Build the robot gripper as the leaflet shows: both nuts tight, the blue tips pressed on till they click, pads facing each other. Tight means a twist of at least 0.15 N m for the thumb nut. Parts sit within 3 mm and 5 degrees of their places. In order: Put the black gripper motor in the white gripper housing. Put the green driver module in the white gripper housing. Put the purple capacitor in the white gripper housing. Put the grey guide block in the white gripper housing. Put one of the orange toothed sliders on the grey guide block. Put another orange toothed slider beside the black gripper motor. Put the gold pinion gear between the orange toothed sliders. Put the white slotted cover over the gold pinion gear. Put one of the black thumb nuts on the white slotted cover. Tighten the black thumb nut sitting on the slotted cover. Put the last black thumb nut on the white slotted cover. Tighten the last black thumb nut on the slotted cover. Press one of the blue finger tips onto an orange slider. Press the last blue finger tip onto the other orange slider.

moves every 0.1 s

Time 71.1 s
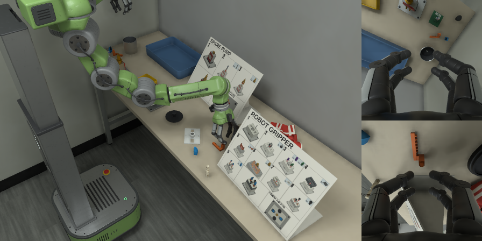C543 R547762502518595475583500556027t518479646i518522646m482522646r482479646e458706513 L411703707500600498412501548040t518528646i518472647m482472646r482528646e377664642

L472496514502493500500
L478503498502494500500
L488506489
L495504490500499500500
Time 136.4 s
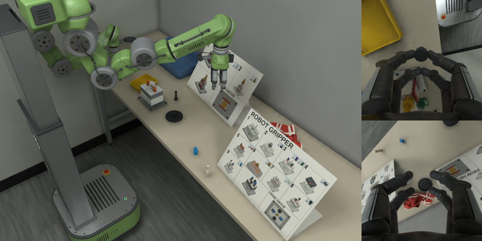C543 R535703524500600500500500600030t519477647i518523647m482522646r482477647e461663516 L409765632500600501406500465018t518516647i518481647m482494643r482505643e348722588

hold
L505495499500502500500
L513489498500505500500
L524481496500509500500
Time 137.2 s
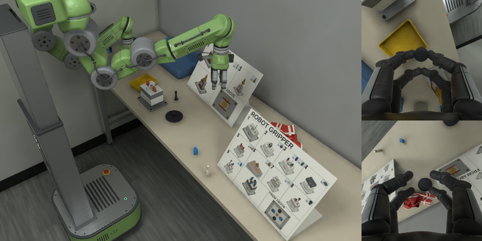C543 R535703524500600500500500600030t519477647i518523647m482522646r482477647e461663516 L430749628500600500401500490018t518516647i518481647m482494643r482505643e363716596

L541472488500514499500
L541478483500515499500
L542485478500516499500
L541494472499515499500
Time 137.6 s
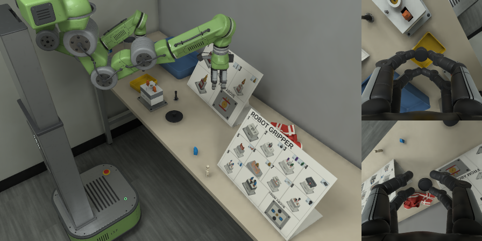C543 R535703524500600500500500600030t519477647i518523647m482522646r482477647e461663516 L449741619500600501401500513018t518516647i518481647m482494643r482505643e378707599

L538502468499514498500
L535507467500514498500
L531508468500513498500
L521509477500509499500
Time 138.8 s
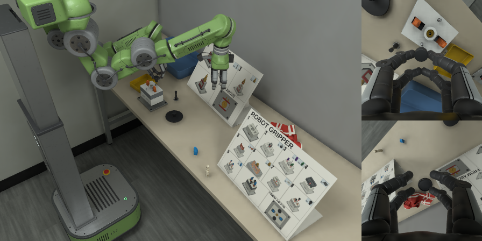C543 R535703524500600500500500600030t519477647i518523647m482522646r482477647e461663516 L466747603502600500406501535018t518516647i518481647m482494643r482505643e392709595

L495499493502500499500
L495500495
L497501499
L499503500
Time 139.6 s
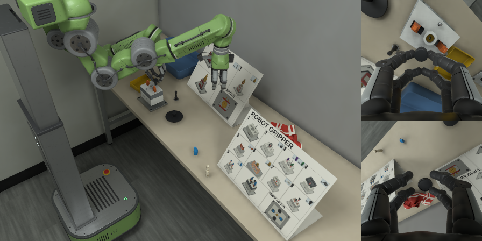C543 R535703524500600500500500600030t519477647i518523647m482522646r482477647e461663516 L465750601502600502406501535018t518516647i518481647m482494643r482505643e390711594

L498505500500501500500
L499503500500508500500
L501500499500516500500
L501499498500519500500
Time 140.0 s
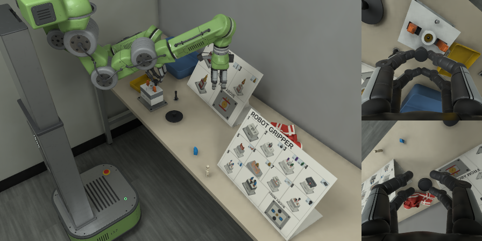C543 R535703524500600500500500600030t519477647i518523647m482522646r482477647e461663516 L466751601502600502413501549018t518516647i518481647m482494643r482505643e390711594

L501499498500519499500
L501499498500519499500
L500499498500519500500
L500499498500519500500
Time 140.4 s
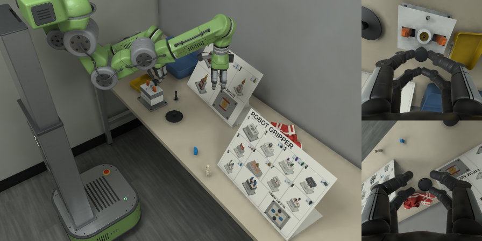C543 R535703524500600500500500600030t519477647i518523647m482522646r482477647e461663516 L467751600503600501430501572018t518516647i518481647m482494643r482505643e390710594

L500499498500518500500
L499499498500512500500
hold
hold
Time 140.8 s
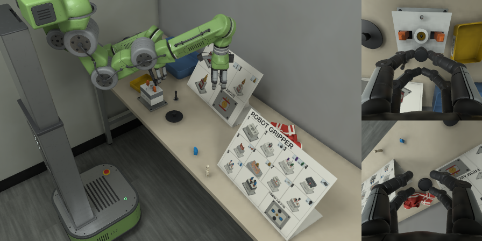C543 R535703524500600500500500600030t519477647i518523647m482522646r482477647e461663516 L467751600503600501441501581019t518516647i518481647m482494643r482505643e391710593

L498499500t500486494i500521491m500509495r500490495
Lt500495499i500508498m500503499r500497499
Lt500501500i500499500m500499500r500501500
Lt500501500i500499500m500499500r500501500
Lt500502500i500498500m500499500r500502500
Li500498500m500498500r500502500
Lt500505499i500495499m500492500r500508500
Lt500504499i500497499m500489502r500511502
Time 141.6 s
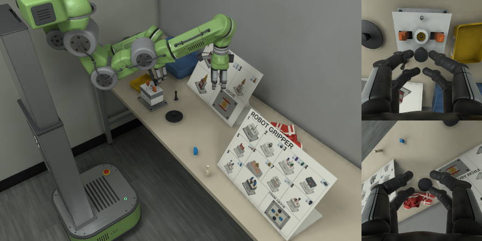C543 R535703524500600500500500600030t519477647i518523647m482522646r482477647e461663516 L467751600503600501441501581029t518521647i518476647m482488644r482511644e391710593

Li500500499m500490502r500511502
Lm500493502r500508502
L500499500i500502500
L503500502500500502500m500497501
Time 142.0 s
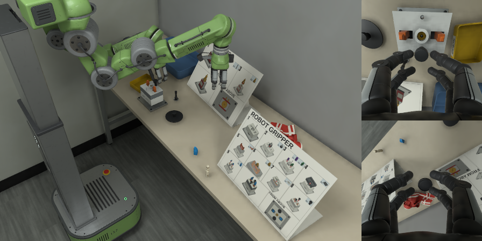C543 R535703524500600500500500600030t519477647i518523647m482522646r482477647e461663516 L467751600503600501441501581029t518523647i518477647m482480646r482521646e391709593

L507501505499500503500t500497500i500503500m500501501r500499501
L509500507t500496499i500506498m500504499r500496499
L508499507t500486495i500519493m500519493r500482493
L504499505t500497499i500504499m500504499r500496499
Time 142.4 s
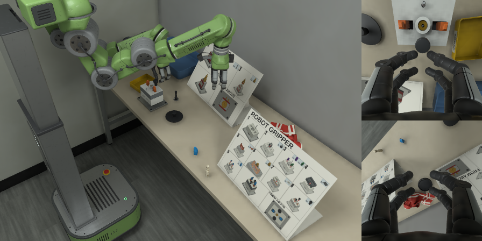C543 R535703524500600500500500600030t519477647i518523647m482522646r482477647e461663516 L472752602500600500441500581009t518513644i518489643m482489643r482511643e396707595

Lt500491497i500512496m500512496r500488496
Lt500506503i500491504m500491504r500509504
Lt500503502i500495503m500495503r500505503
Lt500503502i500497502m500497502r500503502
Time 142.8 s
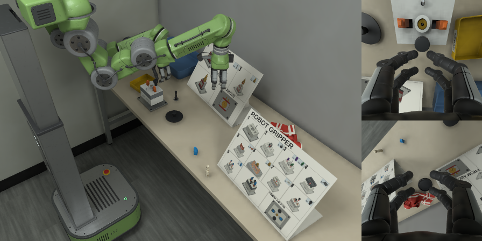C543 R535703524500600500500500600030t519477647i518523647m482522646r482477647e461663516 L471752602500600500441500581015t518516646i518485646m482485646r482515646e396707595

L498499501t500494498i500509497m500509497r500491497
L491499503t500499500i500502500m500502500r500499500
L483499504t500501501i500497502m500496502r500503502
L479500499i500494502
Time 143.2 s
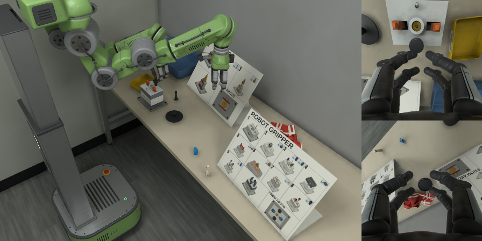C543 R536703524500600500500500600030t519477647i518523647m482522646r482477647e461663516 L469751604501600500441501581018t518515646i518481648m482487646r482513646e394708595

L478502489m500496501
L481504481500501502500i500508498
L490503481i500514497r500501500
L505500486i500513497
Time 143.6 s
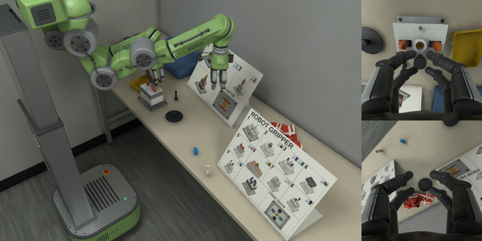C543 R534703523500600500500500600030t519477647i518523647m482522646r482477647e461663516 L464751597500600500441500581016t518515647i518484647m482485647r482515647e389710593

L516499492i500504499
L520500502i500500501
L519500510i500498501
L514500518t497491498
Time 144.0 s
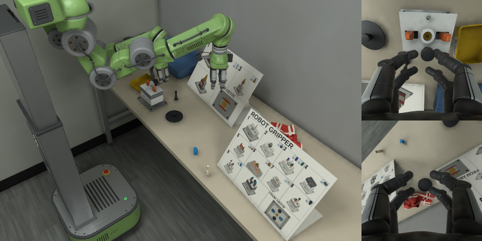C543 R534703524500600500500500600030t519477647i518523647m482522646r482477647e462663516 L470751599499600500441499581025t520527649i518485647m482485647r482515647e396707593

L505501519t498485496
L493500515t499487496
L482498508t499497499
L478498498t500502501
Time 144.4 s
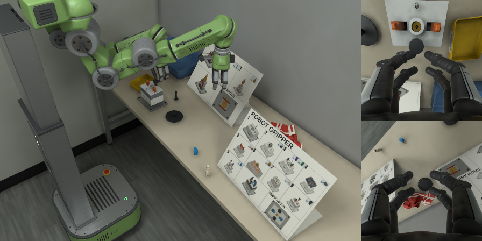C543 R536704524499600500500500600030t519477647i518523647m482522646r482477647e461663516 L469751604500600500441500581018t518512645i518478649m482485647r482515647e394708595

L478499489
L483501483i500511497
L493501482t500501500i500517495
L507500486t500501500i500513496
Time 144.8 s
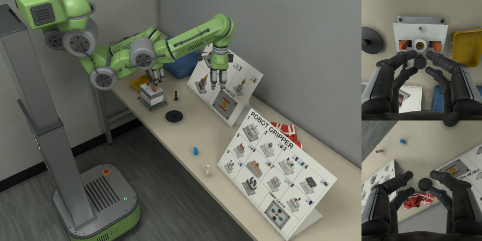C543 R534703524500600500500500600030t519477647i518523647m482522646r482477647e461663516 L464751597500600500441500581014t518515646i518485646m482485647r482515647e389710593

L517500492i500503499
L519500502i500498501
L518499511
L514500518t498490498
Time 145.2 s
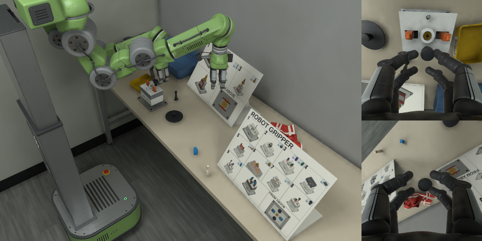C543 R534703524500600500500500600030t519477647i518523647m482522646r482477647e461663516 L469751598499600500441499581026t521528649i518486646m482485647r482515647e396707593

L505501518t498484497
L493500514t498487497
L482499509t499496499
L477498498t500502500
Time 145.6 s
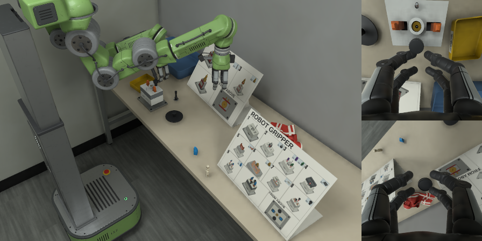C543 R536704524500600500500500600030t519477647i518523647m482522646r482477647e461663516 L469751604501600500441500581017t518511646i518479648m482485647r482515647e394708595

L478499489t501504501
L483502482i500511497
L493501482i500516496
L506500487t500501500i500513496
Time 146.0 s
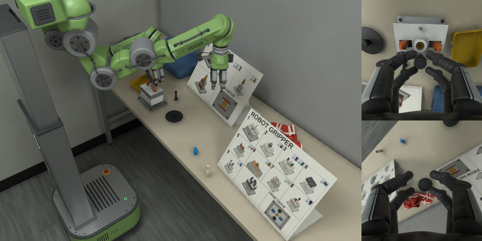C543 R534703523500600500500500600030t519477647i518523647m482522646r482477647e461663516 L464751597500600500441500581014t519515647i518485646m482485647r482515647e389710593

L516500492i500503499
L519500501i500499501
L518499510i500497501
L514499519t497491498
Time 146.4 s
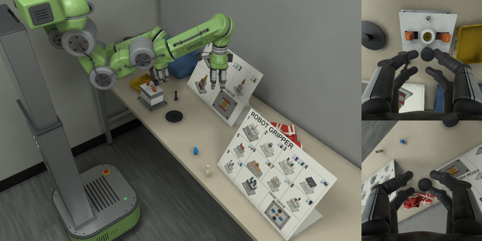C543 R534703524500600500500500600030t519477647i518523647m482522646r482477647e461663516 L470751598499600500441499581025t520527649i518486646m482485647r482515647e396707593

L506501519t497485497
L494501514t498487497
L482499508t499497499
L477497499t500502500
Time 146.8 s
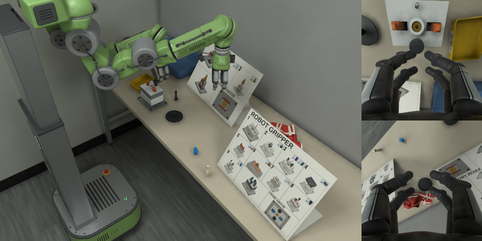C543 R536704524499600500500500600030t519477647i518523647m482522646r482477647e461663516 L469751604500600500441500581018t518512646i518478648m482485647r482516647e394708595

L478499490i500502500
L483501483t501502501i500512497
L493501482i500517496
L507500486i500514496
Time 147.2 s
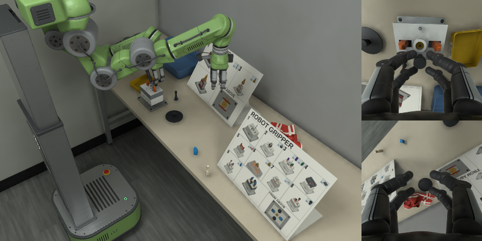C543 R534703523500600500500500600030t519477647i518523647m482522646r482477647e461663516 L464751597500600500441500581014t519515647i518485646m482485647r482516647e389710593

L517500492i500504499
L519500502i500498501
L518499510
L514500518t497491498i500497501
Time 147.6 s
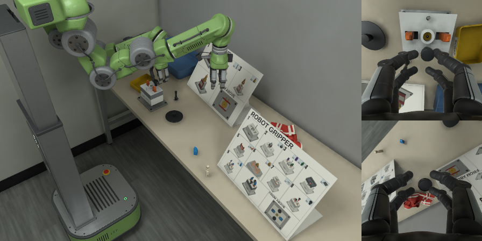C543 R534703524500600500500500600030t519477647i518523647m482522646r482477647e461663516 L470751598499600500441499581025t521527649i518486646m482485647r482516647e396707593

L506501519t497485496
L493500515t498487496
L483498508t499496499
L478498498t500502501
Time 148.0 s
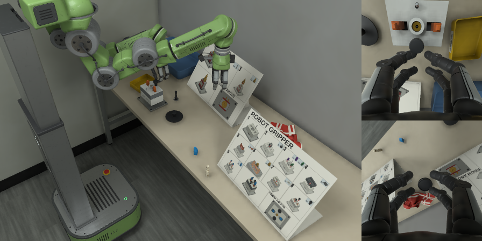C543 R536704524499600500500500600030t519477647i518523647m482522646r482477647e461663516 L469751604500600500441500581017t518512646i518479648m482485647r482516647e394708595

L478499490t500504501
L483501483i500511497
L493501482i500516496
L507500486i500514496
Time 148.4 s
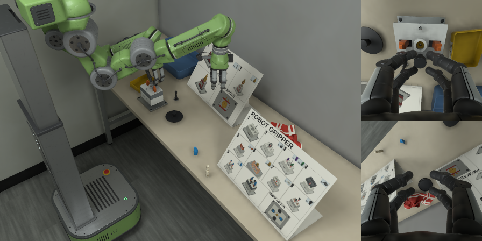C543 R534703523500600500500500600030t519477647i518523647m482522646r482477647e461663516 L464751597500600500441500581015t518515646i518485646m482485647r482516647e389710593

L516501492i500504499
L519500502i500499501
L518499510i500496501
L514500518t498490498i500497501
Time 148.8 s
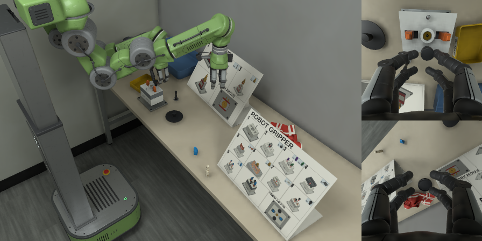C543 R534703524500600500500500600030t519477647i518523647m482522646r482477647e461663516 L470751599499600500441499581025t519526649i518485646m482485647r482515647e396707593

L507501518t498484497
L501500511t499487497
Lt500498499
L495498500t500503500
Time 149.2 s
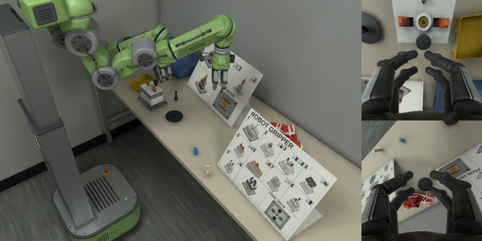C543 R536704524500600500500500600030t519477647i518523647m482522646r482477647e461663516 L472752602499600500441500581012t518512646i518485647m482485647r482516647e397707595

Lt500504501
hold
hold
L501500501
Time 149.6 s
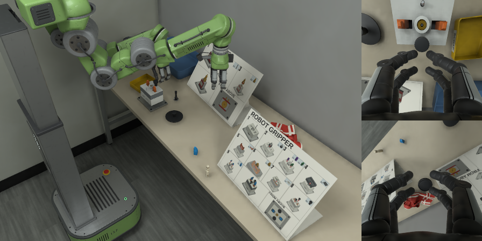C543 R535703524500600500500500600030t519477647i518523647m482522646r482477647e461663516 L471752602500600500441500581015t518515647i518485647m482485647r482516647e397707595

hold
hold
hold
L490499503
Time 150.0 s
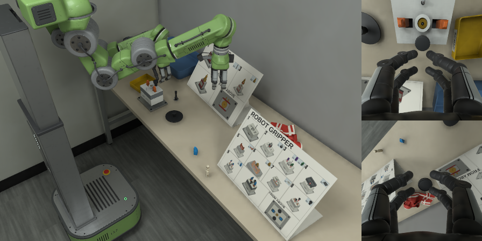C543 R535703524500600500500500600030t519477647i518523647m482522646r482477647e461663516 L471752603500600500441500581015t518515647i518485647m482485647r482515647e397707595

L482499505
L480499500
L480501490
L484502483i500513497
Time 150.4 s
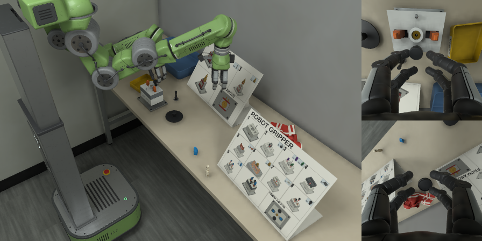C543 R536704524499600500500500600030t519477647i518523647m482522646r482477647e461663516 L465751601500600500441500581027t518515647i518473649m482485647r482515647e391710594

L492502482i500518496
L505500486i500515496
L515500491i500506498
L519500501i500499500
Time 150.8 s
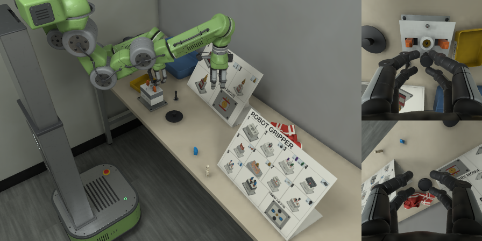C543 R534703524500600500500500600030t519477647i518523647m482522646r482477647e461663516 L467752596499600500441499581017t520522648i518489645m482485647r482515647e393709592

L519499511i500496501
L515500518t498490498
L505501518t498485496
L492500514t499489497
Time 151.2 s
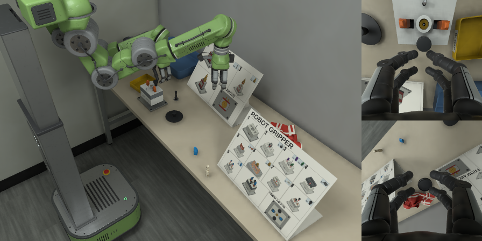C543 R536704524499600500500500600030t519477647i518523647m482522646r482477647e462663516 L472752603499600500441500581013t518514646i518485646m482485647r482515647e397707595

L481498508t500498500
L477497498t500502501
L479499490t500504501
L484502482i500511497
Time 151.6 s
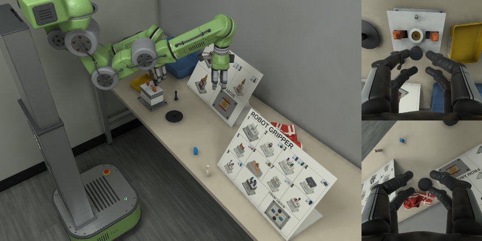C543 R535703524500600500500500600030t519477647i518523647m482522646r482477647e461663516 L465751601501600500441500581027t518515647i518472649m482485647r482516647e391710594

L493501482i500517496
L506500486i500515496
L516500492i500505499
L519500502i500499501
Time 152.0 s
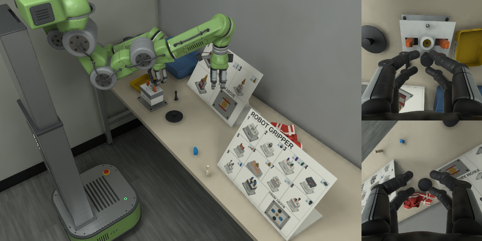C543 R534703524500600500500500600030t519477647i518523647m482522646r482477647e461663516 L467752596499600500441499581018t520523648i518488645m482485647r482515647e393709592

L518499511t499495499i500496501
L514500517t498488497i500497501
L505501518t498485496
L492500514t499488497
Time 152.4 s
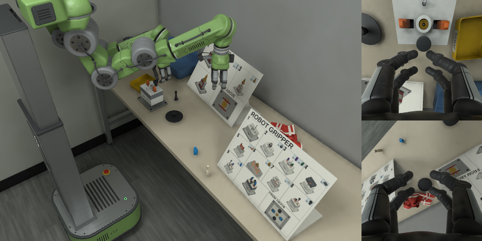C543 R536704524500600500500500600030t519477647i518523647m482522646r482477647e462663516 L472752603499600500441500581013t518513646i518485647m482485647r482516647e397707595

L481498508t500499500
L477498498t500503501
L479499490
L483502481i500510497
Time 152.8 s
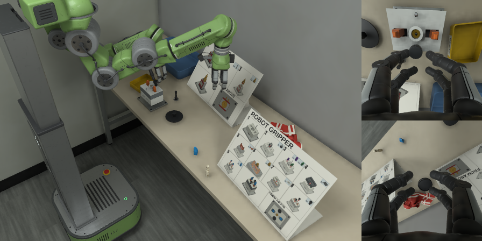C543 R536704524500600500500500600030t519477647i518523647m482522646r482477647e461663516 L465751601501600500441500580027t518515646i518472650m482485647r482516647e391710594

L491501480i500517496
L505499485i500516495
L516500491i500506498
L520500502i500499500
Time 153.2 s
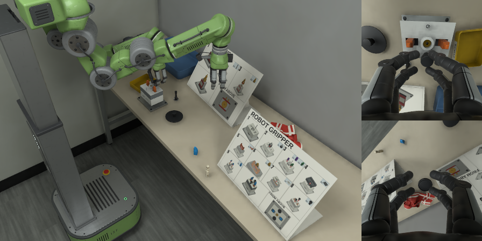C543 R534703524500600500500500600030t519477647i518523647m482522646r482477647e461663516 L467751595499600500441500581017t520521648i518488645m482485647r482516647e393709592

L519500511i500496502
L515500520t498491498
L509499523t497486497
L496501517t498486496
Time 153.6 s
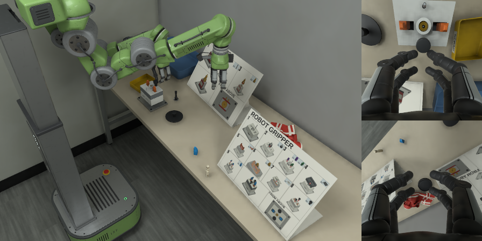C543 R535704524500600500500500600030t519477647i518523647m482522646r482477647e462663516 L471752603499600500441500581014t519514646i518485647m482485647r482516647e397707595

L484500509t499496499
L477498498t499502500
L478497489t500504501
L482501479i500507497
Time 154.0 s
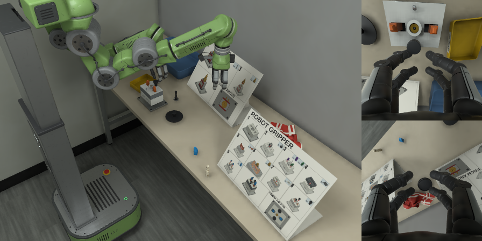C543 R536704524499600499500501600030t519477647i518523647m482522646r482477647e461663516 L467751603501600500440500580026t518515646i518472650m482485647r482516647e391710595

L487502472498502502500i500512496
L501498482i500515495
L514499491i500507498
L520501503i500500501
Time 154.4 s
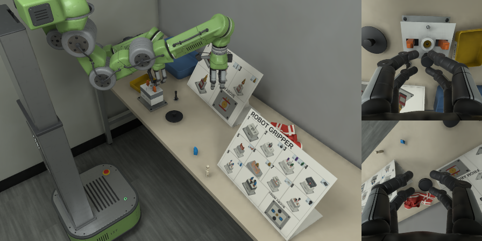C543 R534702523500600500500500600030t519477647i518523647m482522646r482477647e461663516 L467751595499600500441500581017t520520647i518487645m482485647r482516647e392709592

L520501513t499501500i500494502m500497500r500503500
L515501521t497501499i500491501m500493500r500507500
L511499525501500498500t495498498
L500501512500493499500t498496497
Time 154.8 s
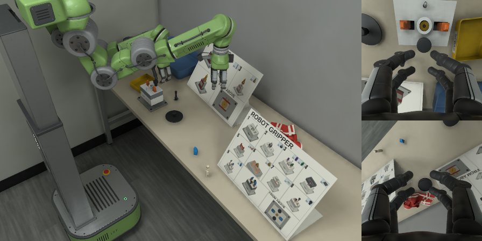C543 R536704524500600500500500600030t519477647i518523647m482522646r482477647e462663516 L472752602499600500440500580028t518523647i518479647m482479647r482521647e397707595

L491499501500486499500t500499499i500498500
L485497495500483499500
L485497495501484499500t500501501
L490499497501486500500
